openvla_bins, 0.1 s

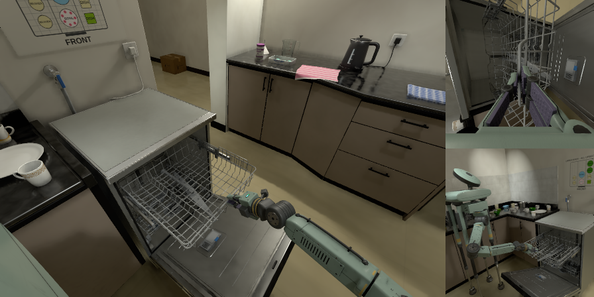R 36 207 791, -58 2 82, 42 87 28, 5. Base. Head 32 39. Camera 1348, 0 -78 -63

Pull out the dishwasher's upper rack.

137 133 122 128 128 128 0 128 128 128 128 128
